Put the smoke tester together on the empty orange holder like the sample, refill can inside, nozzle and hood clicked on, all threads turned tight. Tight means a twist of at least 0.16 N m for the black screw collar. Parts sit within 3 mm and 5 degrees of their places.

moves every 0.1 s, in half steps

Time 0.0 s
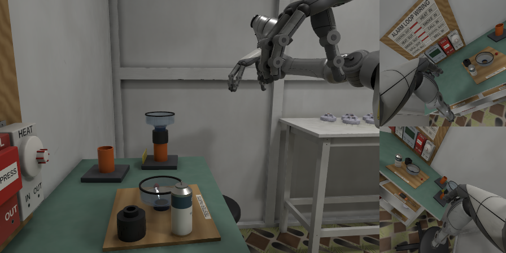C511 R556512502500600500402500479104t509490633i525612635m507613635r489613631e610490585 L545499359500600500598500521104t509510633i525388635m507387635r489387631e627483304

R502498500 L502498498
B503501500
B509503500
B518505500
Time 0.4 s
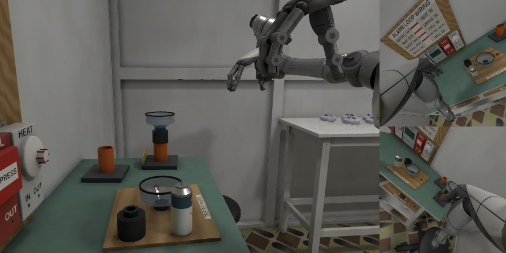C511 R554512501500600500402500479104t509490633i525612635m507613635r489613631e608490584 L543499358500600500598500521104t509510633i525388635m507387635r489387631e626483303

B527508500
B535511500
B542513500
B547514500
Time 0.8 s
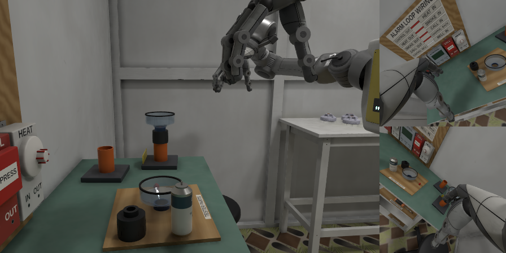C511 R539512492500600500402500479104t509490633i525612635m507613635r489613631e595490576 L527499349500600500598500521104t509510633i525388635m507387635r489387631e612483296

B550515499
B553516499
B554516500
L502500498 B552515500
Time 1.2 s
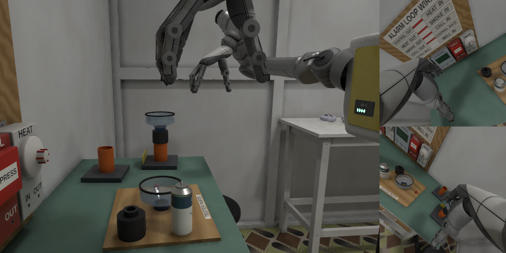C511 R518512481500600500402500479104t509490633i525612635m507613635r489613631e574490565 L506499338500600500598500521104t509510633i525388635m507387635r489387631e591483285

R504498499 B549515500
B545514500
B539512500
B532510500
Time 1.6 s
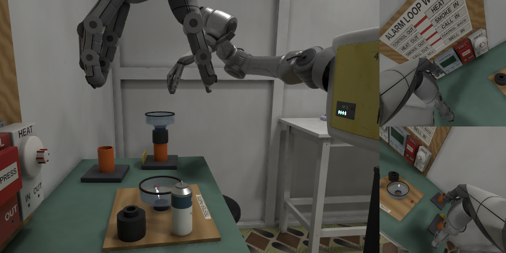C511 R501512471500600500402500479104t509490633i525612635m507613635r489613631e557490555 L489500328500600500598500521104t509510633i525388635m507387635r489387631e574482274

B524507500
B516504500
hold
hold
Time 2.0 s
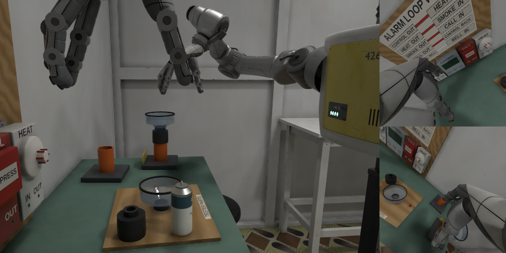C511 R495512469500600500402500479104t509490633i525612635m507613635r489613631e550490552 L484500326500600500598500521104t509510633i525388635m507387635r489387631e567482271

hold
hold
hold
hold
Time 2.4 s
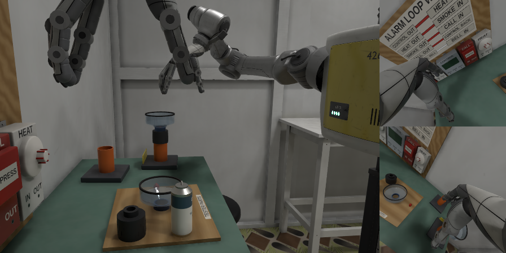C511 R496512469500600500402500479104t509490633i525612635m507613635r489613631e550490552 L484499326500600500598500521104t509510633i525388635m507387635r489387631e567483271

hold
hold
hold
hold
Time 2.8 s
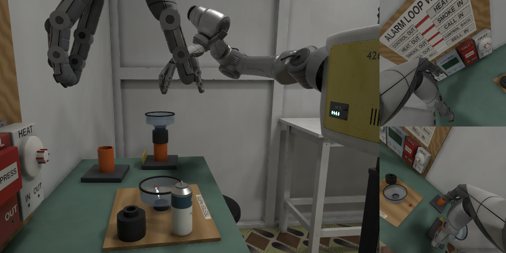C511 R496512469500600500402500479104t509490633i525612635m507613635r489613631e550490552 L485499326500600500598500521104t509510633i525388635m507387635r489387631e567483271

hold
Rr500499500
Rr499479500
Ri501500500r499445485
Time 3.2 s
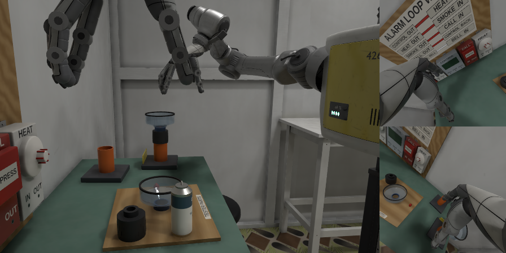C511 R496512469500600500402500479104t509490633i525612635m507613635r488607632e550490552 L484499326500600500598500521104t509510633i525388635m507387635r489387631e567483271

Rr500438458
Rr501459444
Rr502486459
Rr501498482
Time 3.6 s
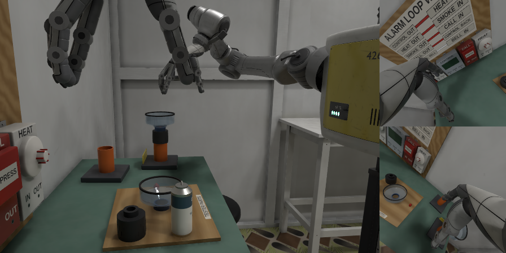C511 R496512469500600500402500479104t509490633i526612635m507613635r489544577e550490552 L484499326500600500598500521104t509510633i525388635m507387635r489387631e567483271

Rr501500495
R502496498t501504501i500498501m500498500r500500498
R504490490t501507501i500494501m500495500 L506498491
R504486478t501509500i500491500m500492500 L507498481
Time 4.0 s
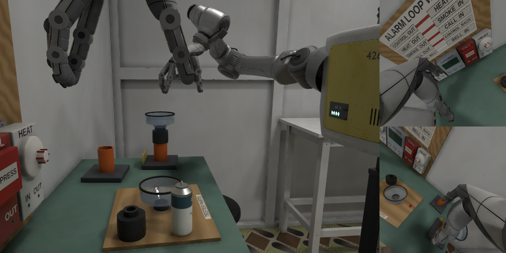C511 R496511468500600500402500479096t510496634i526606637m507609635r489543571e549490551 L485499325500600500598500521104t509510633i525388635m507387635r489387631e567483271

R502492450500498500500t502510500i500492499m500490500 L510498465
R503500421t502510500m500489500 L511498455
R502510401t502510500i500495499m500489500 L509500461
R504518393500496500500t501505500i500493500m500490500e401504415 L507500473
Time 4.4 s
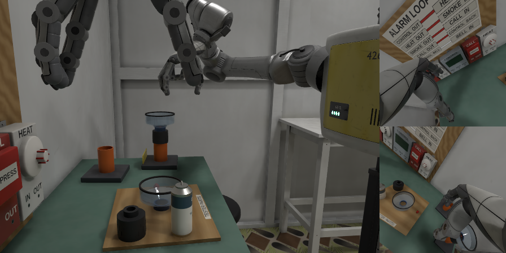C511 R496512450501600500402501478072t512508634i526598635m506595635r489543571e531493539 L486499317500600500598500521104t509510633i525388635m507387635r489387631e573483267

R504526393t501504500m500495500e413498415 L506498487
R505528395500496502500t501504500i500494500m500495500e423492412 Le500502500
R505532397500496502500i500495500e428496407
R505534397498496502500i500498500e440494409
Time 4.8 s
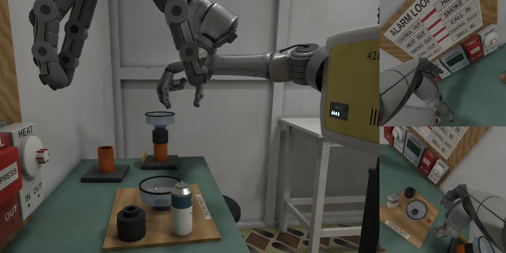C511 R496519427500600501403500475061t512512634i526590635m506589635r489543571e514491519 L487499316500600500598500521104t509510633i525388635m507387635r489387631e574483267

R503538397498496500500t500509499i500495500m500495499r500500498e447504406
R503538399498496500500t500501500i500499500m500499500r500501500
R504542401498496502500i500499500m500501500r500500501
R504546403498496502500r500500501
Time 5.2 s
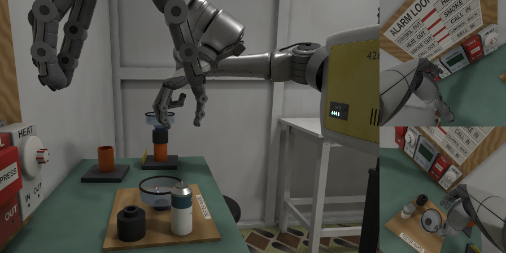C511 R497529405500600501404500473057t513514634i526588635m506588635r489544571e503493497 L487499316500600500598500521104t509510633i525388635m507387635r489387631e574483267

R504552405t500498500
R503556411498498500500
R502560425 L502498502
R502562441498498502500e496548453
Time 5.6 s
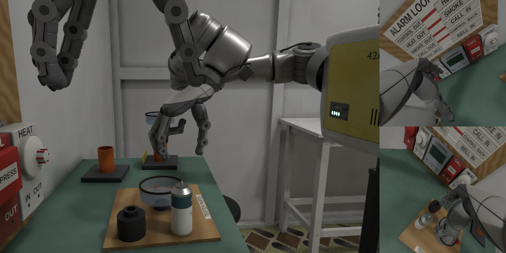C511 R497539388501600501404501471059t512513634i526588635m506589635r489544571e499500478 L487499316500600500598500521104t509510633i525388635m507387635r489387631e574483267

R501550470e502546476
R501534492e502528498
R501518504e503516505
R501506504e501508506
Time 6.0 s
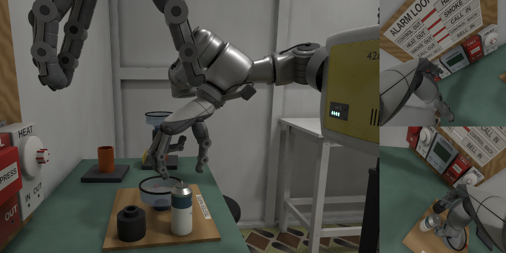C511 R497548383500600501404500471059t512513634i526588635m506589635r489544571e499506475 L487499316500600500598500521104t509510633i525388635m507387635r489387631e574483267

R500498502498500500500e501506504
R500498502e502506502
Re499500504
hold
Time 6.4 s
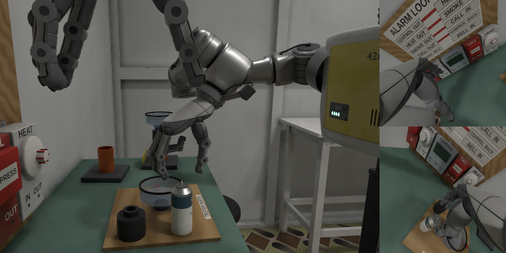C511 R497548383500600500404500471059t512513634i526588635m506589635r489544571e499506475 L487500316500600500598500521104t509510633i525388635m507387635r489387631e574483267

hold
hold
hold
R503498505 L503496505
hold
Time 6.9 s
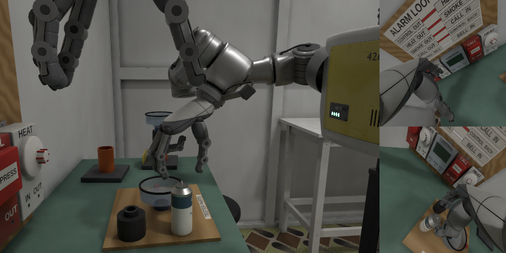C511 R497548384500600500404500471059t512513634i526588635m506589635r489544571e499506475 L487499316500600500598500521104t509510633i525388635m507387635r489387631e574483267

L503496505
hold
hold
R502510502
R501524504t500502500i500498500m500498500
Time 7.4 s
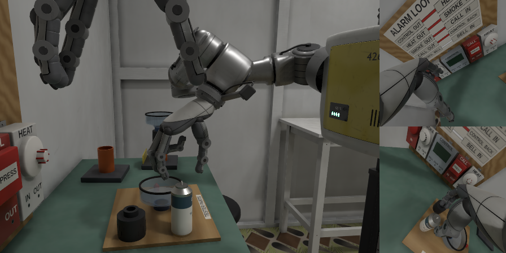C511 R497549384500600500404500471059t512513634i526588635m506589635r489544571e499506475 L487499316500600500598500521104t509510633i525388635m507387635r489387631e574483267

R501540504t501506500i500495500m500495500
R499548504t501509500i500492500m500492500
R502542502t502510500i500490500m500490500
R502530502t501506500i500493500e508528503
